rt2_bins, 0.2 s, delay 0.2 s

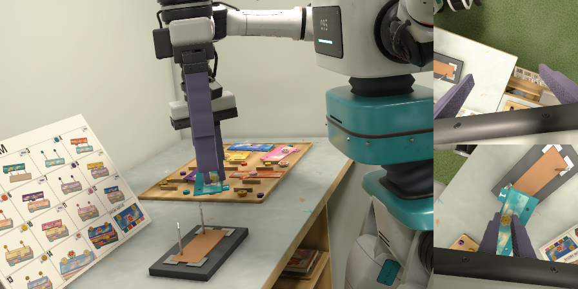R 401 -1 132, -5 -7 -100, 99 15 -6, 21. L 426 397 290, 0 0 -100, 0 100 0, 128. Base. Camera 447 1102 462, -5 -97 -23, -99 8 -11

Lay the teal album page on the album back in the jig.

0 139 157 125 132 126 101 222 128 128 128 128 128 128 0 128 128 128
